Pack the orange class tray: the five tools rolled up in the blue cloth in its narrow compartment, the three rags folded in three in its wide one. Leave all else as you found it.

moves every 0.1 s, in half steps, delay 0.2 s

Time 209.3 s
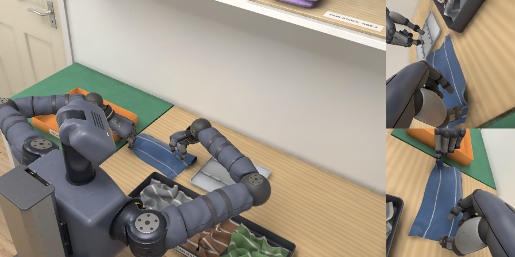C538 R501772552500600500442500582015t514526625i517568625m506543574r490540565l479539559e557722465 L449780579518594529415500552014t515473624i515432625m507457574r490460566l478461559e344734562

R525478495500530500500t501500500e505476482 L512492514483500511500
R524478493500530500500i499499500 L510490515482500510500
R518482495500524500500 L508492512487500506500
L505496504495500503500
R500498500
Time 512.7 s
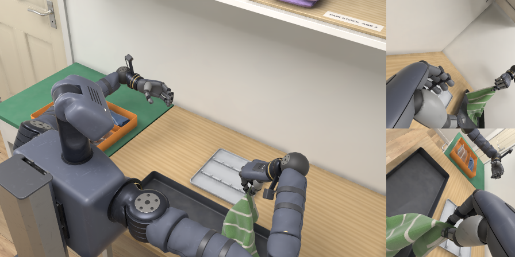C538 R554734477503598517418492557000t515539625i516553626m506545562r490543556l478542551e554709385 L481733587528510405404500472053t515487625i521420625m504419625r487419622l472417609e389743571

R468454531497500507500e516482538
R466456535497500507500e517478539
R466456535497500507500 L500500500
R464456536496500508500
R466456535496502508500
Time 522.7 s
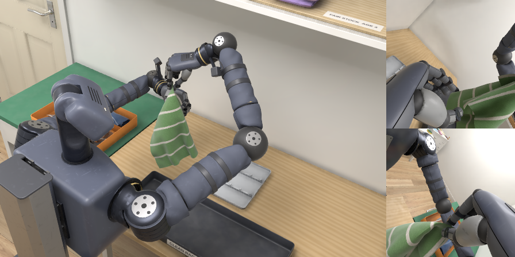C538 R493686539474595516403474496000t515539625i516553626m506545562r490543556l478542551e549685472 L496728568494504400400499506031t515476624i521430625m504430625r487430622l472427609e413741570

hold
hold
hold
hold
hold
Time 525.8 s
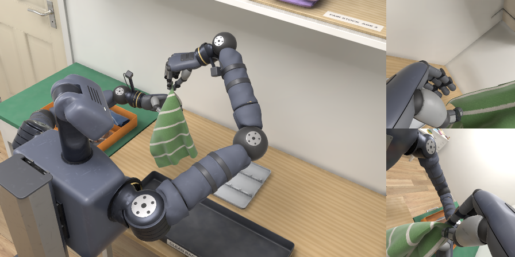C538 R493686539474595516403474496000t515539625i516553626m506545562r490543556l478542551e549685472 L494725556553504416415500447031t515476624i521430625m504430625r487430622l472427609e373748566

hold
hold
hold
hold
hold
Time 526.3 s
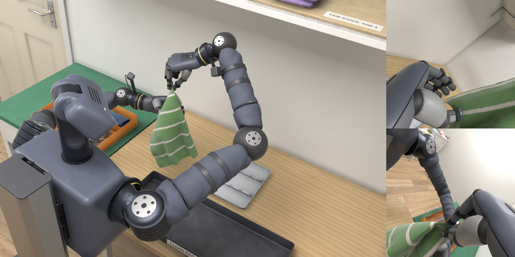C538 R493686539474595516403474496000t515539625i516553626m506545562r490543556l478542551e549685472 L496725554553504415415500447031t515476624i521430625m504430625r487430622l472427609e374748566

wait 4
Lt500495500i500505500m500505500r500506500l500505500
hold
Lt500495500i500505500m500505500r500506500l500505500
Lt500495500i500505500m500505500r500506500l500505500
Li500505500m500505500r500506500l500505500
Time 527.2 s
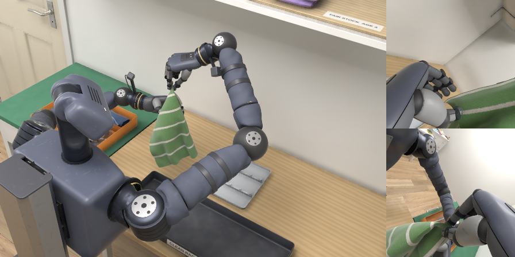C538 R493686539474595516403474496000t515539625i516553626m506545562r490543556l478542551e549685472 L496725554553504416415500447024t515473624i521434625m504434626r487434622l472431609e374748566

Lt500496500i500505500m500505500r500506500l500505500
Lt500496500i500505500m500506500r500506499l501505500
Lt500495500i500505500m500505500r500506500l501505500
Lt500495500i500505500m500506500r500506500l500505500
Lt500495500i500505500m500506500r500505500l500504500
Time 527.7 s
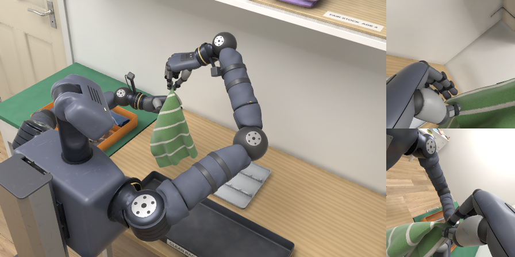C538 R493686539474595516403474496000t515539625i516553626m506545562r490543556l478542551e549685472 L496725554553504416415500447011t515467625i521441625m504441626r487442622l472438609e374748566

Lt500495500i500506500m500506500r500504500l500504500
Lt499495500i500506500m500506500r500505500l500505500
Lt499494500i500506499m500505500
Lt500492499i500507498m500504499l500505500
Lt500492498l500504500
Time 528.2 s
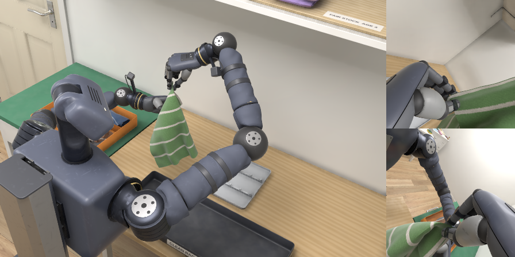C538 R493686539474595516403474496000t515539625i516553626m506545562r490543556l478542551e549685472 L496725554553504416415500447000t515461625i521447626m504450626r487450622l472445609e374748566

Lt502480492i499512495m500506496
Lt503469486i497518492m501509495
Lt504464481i497521490m501510494
hold
hold
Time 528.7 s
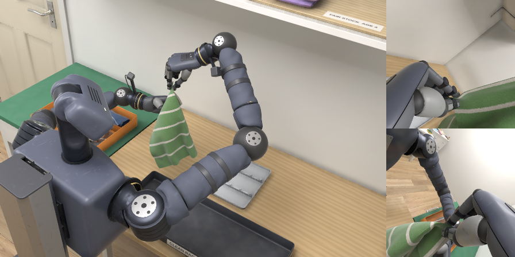C538 R493686539474595516403474496000t515539625i516553626m506545562r490543556l478542551e549685472 L496725554553504416415500447000t515460625i523448626m504453625r487453622l472451609e374748566

hold
hold
hold
hold
hold
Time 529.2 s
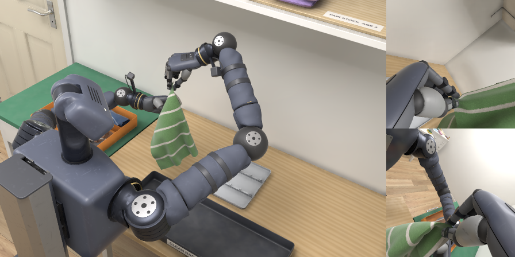C538 R493686539474595516403474496000t515539625i516553626m506545562r490543556l478542551e549685472 L496725554553504416415500447000t514459625i521448626m503453625r487453622l472451609e374748566

hold
hold
hold
hold
hold
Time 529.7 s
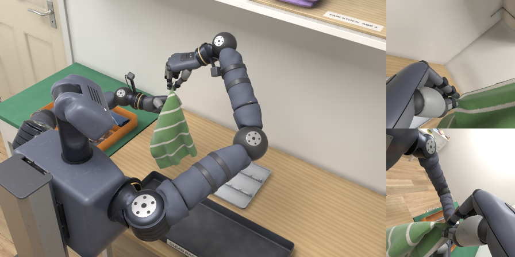C538 R493686539474595516403474496000t515539625i516553626m506545562r490543556l478542551e549685472 L496725554553504416415500447000t514459625i521448626m503453625r487453622l472451609e374748566

hold
hold
hold
hold
L500502500
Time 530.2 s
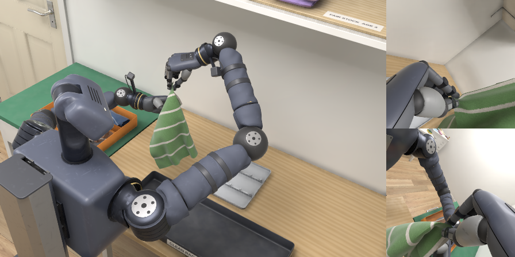C538 R493686539474595516403474496000t515539625i516553626m506545562r490543556l478542551e549685472 L496725554553504416415500447000t514459625i521448626m503453625r487453622l472451609e374748566

hold
hold
L502500499
hold
hold
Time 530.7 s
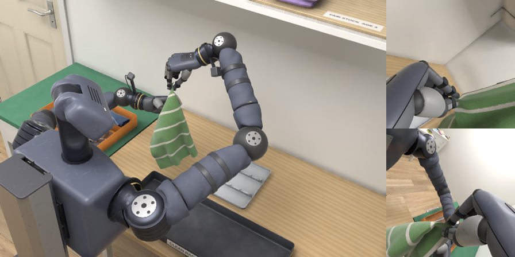C538 R493686539474595516403474496000t515539625i516553626m506545562r490543556l478542551e549685472 L496725554553504416415500447000t514459625i521448626m503453625r487453622l472451609e374748566

hold
hold
R503502501495506503500 L490494507511504505500
R504504502490514507500 L479490512522508511500
R505506504488518508500 L475486513526510514500
R505506504487518509500 L476486511527512515500
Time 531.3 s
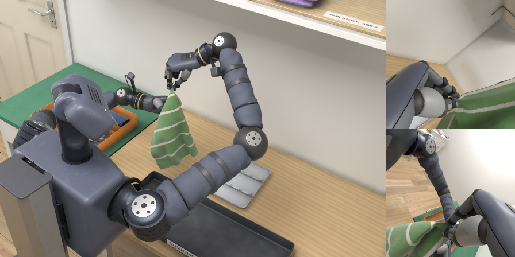C538 R493686539473595515404473498000t515539625i516553626m506545562r490543556l478542551e549686472 L495725555552507415415500448000t514459625i521448626m503453625r487453622l472451609e374747567

R505506504486518507500e506518498 L476486511527512515500
R505506504487516506500 L477488513526512514500
R505506504488516508500 L476488511526512514500e502462513
R505504504488518508500 L476486511528512512500e502458513
R504504502487518506500 L475478510528510510500m502508496
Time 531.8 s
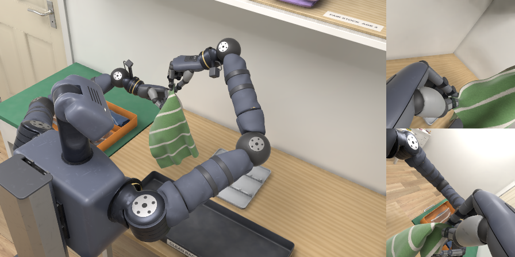C538 R495688540469595508407468517000t515539625i516553626m506545562r490543556l478542551e551689470 L488723558541535415410501457000t514459625i521448626m503454624r487453622l472451609e374737571

R503506505487518506500 L474472511529508507500
R502506506488518508500 L472468512531508506500
R502506506488518508500 L472470512531508506500t505466483
R505506507486516507500 L471470510531508506500
R503506505486516507500 L472470509529508504500
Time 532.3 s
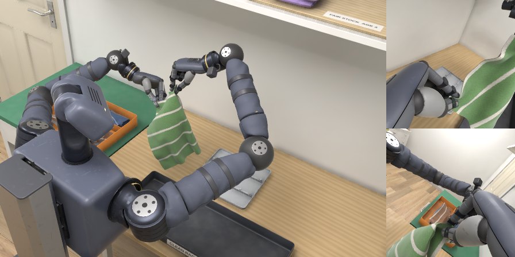C538 R495689542463593503414464536000t515539625i516553626m506545562r490543556l478542551e553690467 L480718562529559425406503465000t514458625i521448626m504454625r487453622l472451609e373726574

R503506505488518508500 L471470510529508504500
R503506505488518508500 L474470511531508506500
R503506505488518508500 L480466506529508504500
R502506506487518506500 L486464505528508502500
R502508506487516506500 L489462505527506501500
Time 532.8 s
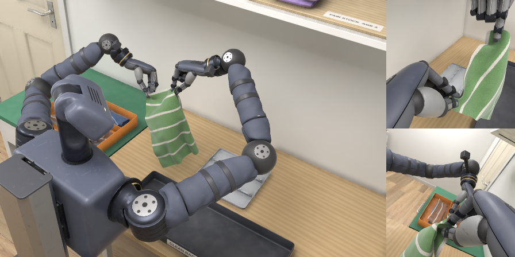C538 R496691543456590498424464554000t514539625i516553626m506545562r490543556l478542551e555692465 L472710566521580443404507474000t514458625i521448626m504454625r487453622l472451609e373718575

R500508507488516508500 L488462503527504501500
R500508507487518509500 L489462502527504501500
R502508506486518507500 L489462502527506501500
R503508505487518506500e504490488 L489464502527506501500
R502508506488518508500 L489464502529506500500
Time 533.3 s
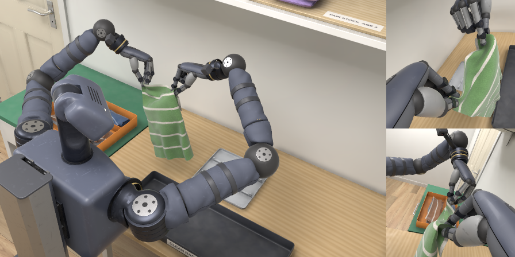C538 R496693545449586495437467570000t514539625i516553626m506545562r490543556l478542551e556692463 L469701568518592465402512481000t514458625i521448626m504454625r487453622l472451609e375710576

R497508507487520509500 L496458501528506498500
R496510508484522509500 L503454498527508496500
R497510509484524509500 L509454496528510495500
R498512508482524510500 L509454496528508495500
R498512508482522510500 L507454495528508495500e515462497
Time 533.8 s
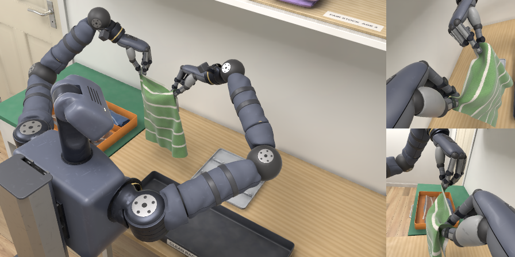C538 R496695547442581494453473584000t514539625i517553626m506545562r490543556l478542551e558691459 L467690569517598489402516491000t514458625i521448626m504454624r487453622l472451609e379703576

R497510509485522510500 L507454495527510496500
R494508509485524510500 L513458491524510493500
R495508506482524510500 L523464484522512493500
R497506507482524510500 L526464482520514494500
R496506508482524510500e496476491 L526464482520514494500
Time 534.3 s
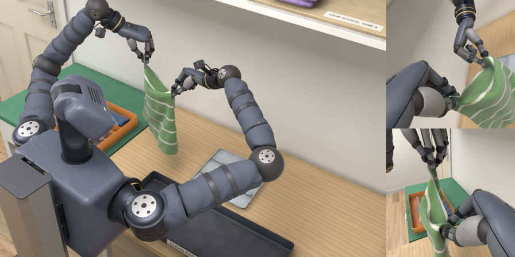C538 R494698549433574495475484595000t514539625i517553626m506545562r490543556l478542551e558689456 L470678569522597512402522504000t514458625i521448626m504454625r487453622l472451609e384694576

R495506506482522510500e494474492 L525464483520514491500
R493504505484520509500 L523466484519512492500
R497504502491514504500 L515478490511508495500
hold
hold
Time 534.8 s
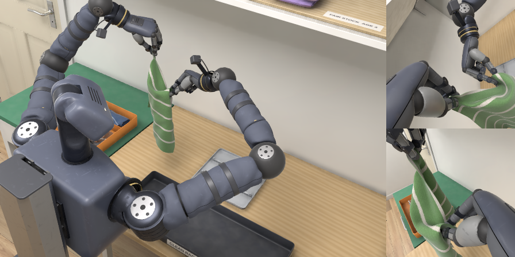C538 R493699551426567498497499600000t514539625i517552626m506545562r490543556l478542551e557684454 L477668565530592526406525521000t514458625i521448626m504453625r487453622l472451609e391689575

R500502500
hold
hold
hold
hold
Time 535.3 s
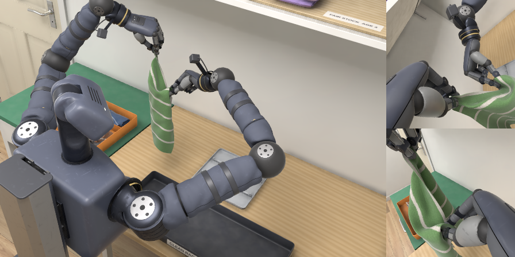C538 R493699552426567500499500600000t514539625i517552626m506545562r490543556l478542551e557683454 L478667564532591527406526523000t514458625i521448626m504453625r487453622l472451609e392689575

R500504500
hold
hold
hold
hold
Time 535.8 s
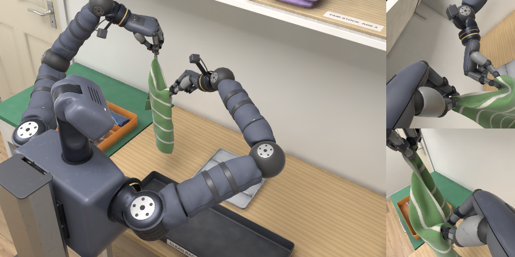C538 R493699552426567500499500600000t514539625i517552626m506545562r490543556l478542551e557683454 L478667564532591527406526523000t514458625i521448626m504453625r487453622l472451609e392689575

hold
hold
hold
hold
hold
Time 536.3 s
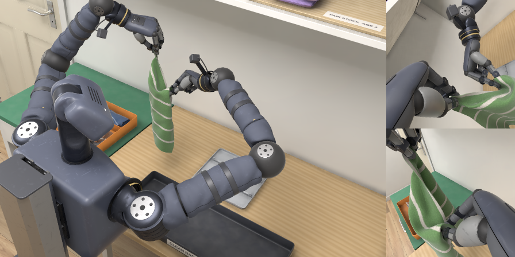C538 R493699552426567500499500600000t514539625i517552626m506545562r490543556l478542551e557683454 L478667564532591527406526523000t514458625i521448626m504453625r487453622l472451609e392689575

hold
hold
hold
hold
hold
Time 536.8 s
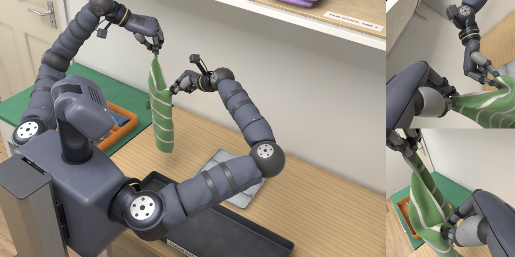C538 R493699552426567500499500600000t514539625i517552626m506545562r490543556l478542551e557683454 L478667564532591527406526523000t514458625i521448626m504453625r487453622l472451609e392689575

hold
hold
hold
hold
hold
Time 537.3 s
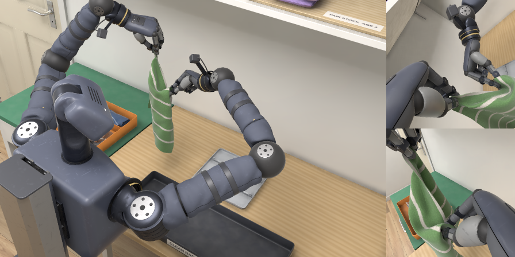C538 R493699552426567500499500600000t514539625i517552626m506545562r490543556l478542551e557683454 L478667564532591527406526523000t514458625i521448626m504453625r487453622l472451609e392689575

hold
hold
hold
hold
hold
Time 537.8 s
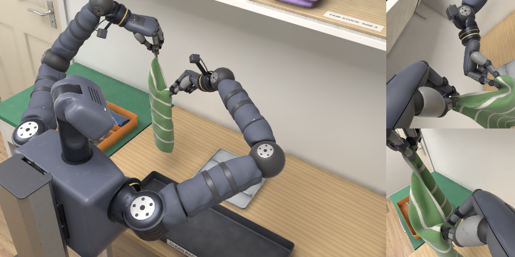C538 R493699552426567500499500600000t514539625i517552626m506545562r490543556l478542551e557683454 L478667564532591527406526523000t514458625i521448626m504453625r487453622l472451609e392689575

Ri506467483
Rt504530486i505473486m500499501
Rt502512496i501495498m500496514r500495505l501498502
Rt501481502i501528503m498510544r500496532l503493517
Rt502464502i502543501m498540559r497526561l502502543
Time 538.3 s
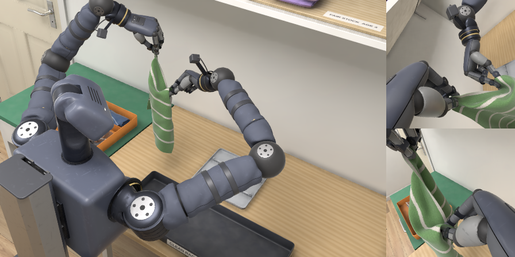C538 R493699552426567500499500600000t514539625i517552626m506545563r490543556l478542551e557683454 L478667564532591527406526523000t514458625i521448626m504453625r487453622l472451609e392689575

Rt502454500i503546499m498558547r496561559l496536555
Rt501465496i503528496m499549521r497569534l491568535
Rt500479495i502515496m500525503l494558511
Rm500514499r501515498l494533494
Ri501507498m500508500r501505499l499511495
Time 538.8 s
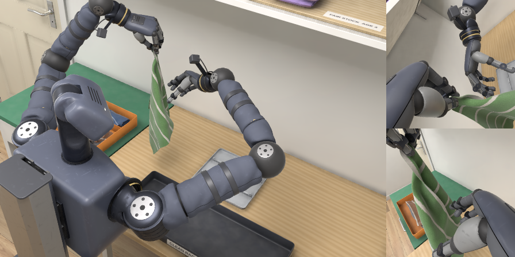C538 R493699552426567499499500600082t516498626i520598627m504593626r487589624l478570609e557683454 L478667564532591527406526523000t514458625i521448626m504453625r487453622l472451609e392689575

hold
hold
hold
hold
R514500495501500504500t500508502i500497501m500497500r500496500l500498501
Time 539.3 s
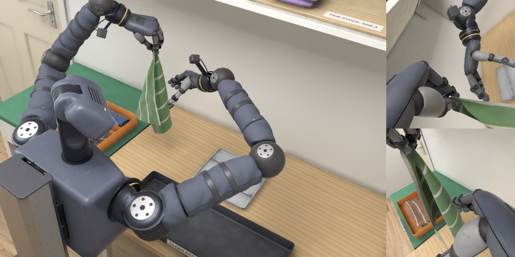C538 R493699552426567499499500600096t515488623i521606624m504606626r488607622l472604603e557683454 L478667564532591527406526523000t514458625i521448626m504453625r487453622l472451609e392689575

R529502490500502507500t500518502i500489501m500488500r500488500l500491505
R537502487500502510500i500489501l500492504
R535502488500502510500t500512500i500488500m500489500r500489500l500494503
R534502489500502507500t500510500i500489500m500489500r500489500l501492503
R534504489500502507500t499512500i500488500m500488500r500489500l500492503
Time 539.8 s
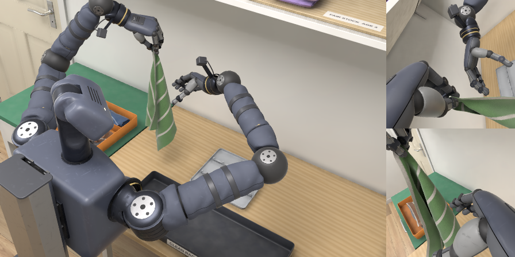C538 R498699550423564500500500600079t515502625i521596626m504597626r488597622l472597606e559686451 L478667564532591527406526523000t514458625i521448626m504453625r487453622l472451609e392689575

R534502489500502507500t500507500i500488500m500488500r500489500l500491502e509512477
R535504491500502510500t500504500i500489500m500488500r500488500l500487501
R531518496499502513500t500502500i500495500m500495500r500495500
R528534502500502517500i500496500m500495500r500495500l500497500
R524540507501502519500t500503500l500498500e511562498
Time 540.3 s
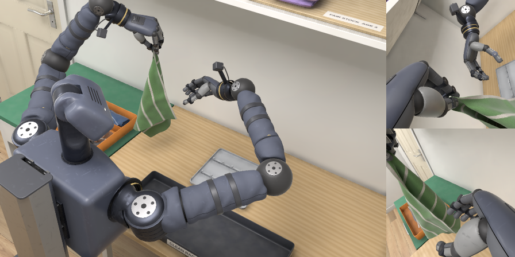C538 R507700547418558502502500600050t515515625i521579626m504580626r488581622l472584610e562691446 L478667564532591527406526523000t514458625i521448626m504453625r487453622l472451609e392689575

R526542509501504519500t500501500i500498500e509566499
R527544508502504521500t500507499i500495499m500497499e506566498
R524542507502502521500t500501500i500500499m500500499e503564501 Le500500500
R524542507501502519500i500501500e499566506
R522538507501502519500t500498500m500501500e497560502
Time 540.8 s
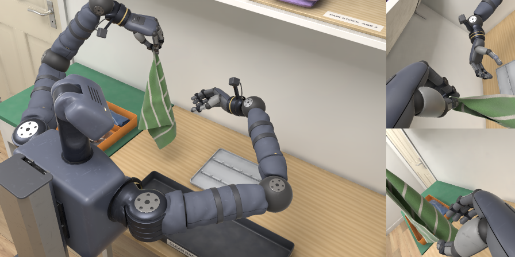C538 R514710549410543504505500600041t515518625i521574625m504575625r488576622l472578610e564707445 L478667564532591527406526523000t514458625i521448626m504453625r487453622l472451609e392689575

R512524504e497538502
hold
R499500498
hold
hold
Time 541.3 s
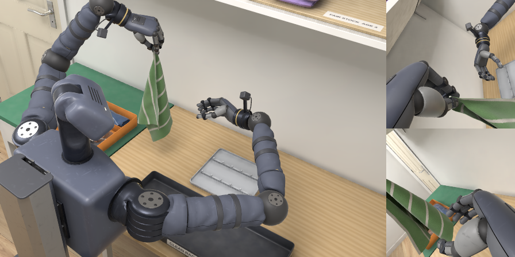C538 R518717550405531505506500600042t515519624i521575625m504575625r488576622l472578610e564719445 L478667564532591527406526523000t514458625i521448626m504453625r487453622l472451609e392689575

hold
R500500500
hold
hold
hold
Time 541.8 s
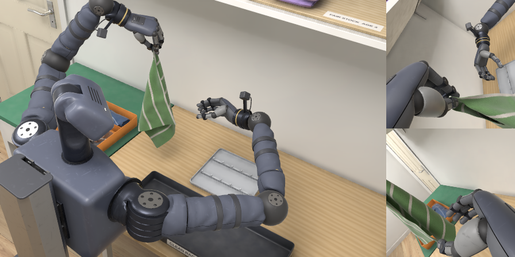C538 R518717550405531505506500600042t515519624i521575625m504575625r488576622l472578610e564719445 L478667564532591527406526523000t514458625i521448626m504453625r487453622l472451609e392689575

hold
hold
hold
hold
hold
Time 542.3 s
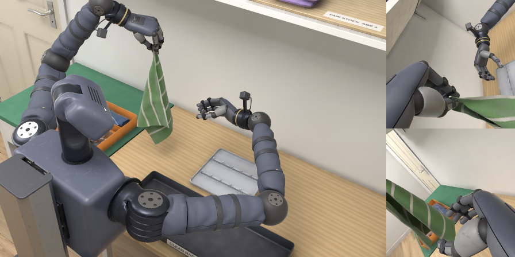C538 R518717550405531505506500600042t515519624i521575625m504575625r488576622l472578610e564719445 L478667564532591527406526523000t514458625i521448626m504453625r487453622l472451609e392689575

hold
hold
hold
hold
hold
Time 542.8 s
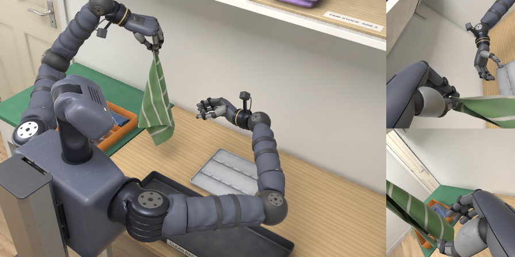C538 R518717550405531505506500600042t515519624i521575625m504575625r488576622l472578610e564719445 L478667564532591527406526523000t514458625i521448626m504453625r487453622l472451609e392689575

hold
hold
hold
hold
hold
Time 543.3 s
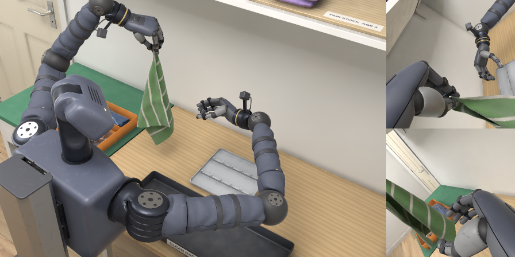C538 R518717550405531505506500600042t515519624i521575625m504575625r488576622l472578610e564719445 L478667564532591527406526523000t514458625i521448626m504453625r487453622l472451609e392689575

hold
hold
hold
hold
hold
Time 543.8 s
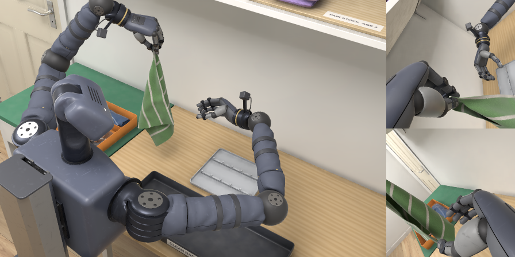C538 R518717550405531505506500600042t515519624i521575625m504575625r488576622l472578610e564719445 L478667564532591527406526523000t514458625i521448626m504453625r487453622l472451609e392689575

hold
hold
hold
hold
hold
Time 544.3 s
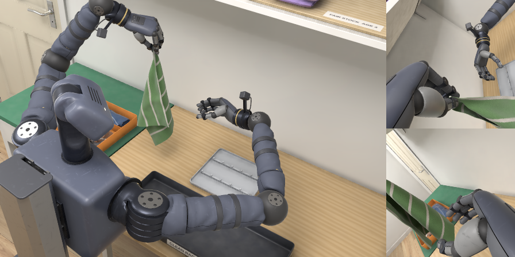C538 R518717550405531505506500600042t515519624i521575625m504575625r488576622l472578610e564719445 L478667564532591527406526523000t514458625i521448626m504453625r487453622l472451609e392689575

hold
hold
hold
hold
hold
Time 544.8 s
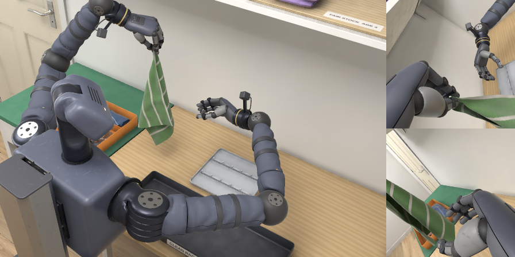C538 R518717550405531505506500600042t515519624i521575625m504575625r488576622l472578610e564719445 L478667564532591527406526523000t514458625i521448626m504453625r487453622l472451609e392689575

hold
hold
hold
hold
hold
hold
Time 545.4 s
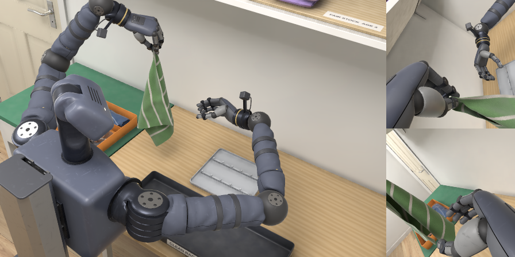C538 R518717550405531505506500600042t515519624i521575625m504575625r488576622l472578610e564719445 L478667564532591527406526523000t514458625i521448626m504453625r487453622l472451609e392689575

hold
hold
hold
hold
hold
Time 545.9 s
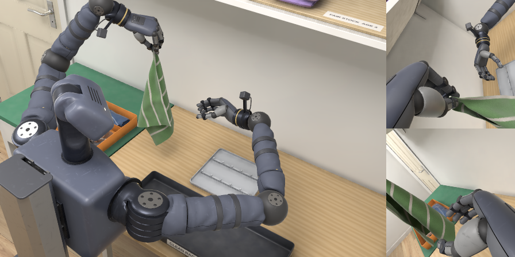C538 R518717550405531505506500600042t515519624i521575625m504575625r488576622l472578610e564719445 L478667564532591527406526523000t514458625i521448626m504453625r487453622l472451609e392689575

hold
hold
hold
hold
hold
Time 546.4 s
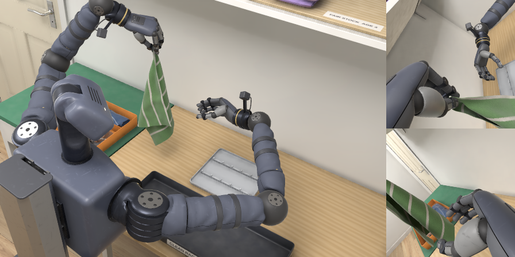C538 R518717550405531505506500600042t515519624i521575625m504575625r488576622l472578610e564719445 L478667564532591527406526523000t514458625i521448626m504453625r487453622l472451609e392689575

R486506497500508500500t500505500i500495500m500496500r500495500l500497500
R471514493499516498500
R466518489499520498500t500505500i500495500m500496500r500495500
R468516488499520498500t500504500i500496500m500496500r500496500l500497500
R467518491501520497500t500506499i500497499m500499500l500496500
R466518492501520497500t500502500i500498500m500498500l500498500
